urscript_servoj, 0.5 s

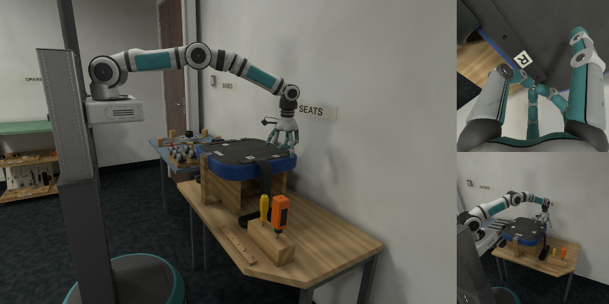R joints 23 74 42 2 65 -23, 736 -274 287, -1 3 -100, 100 0 -1, 7, tips 0 -11 132, 90 -29 145, 7 10 132, -6 9 132, -89 -29 145. Torso joints 830. Base. Camera -3 -1123 608, 45 84 -30, 88 -47 1
servoj([0.3953, 1.2855, 0.7297, 0.0273, 1.1417, -0.4062])
rq_move(244)
set_thumb([0.000, -0.011, 0.132])
set_index([0.090, -0.029, 0.145])
set_middle([0.007, 0.010, 0.132])
set_ring([-0.006, 0.009, 0.132])
set_little([-0.089, -0.029, 0.145])
set_torso([0.830])
set_base([0.000, 0.000, 0.0000])

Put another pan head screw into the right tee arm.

servoj([0.3836, 1.3579, 0.6298, 0.0310, 1.1623, -0.3957])
rq_move(255)
set_thumb([0.000, -0.007, 0.129])
set_index([0.089, -0.029, 0.145])
set_middle([0.005, 0.007, 0.129])
set_ring([-0.003, 0.006, 0.129])
set_little([-0.089, -0.028, 0.146])
set_base([0.000, 0.000, 0.0001])
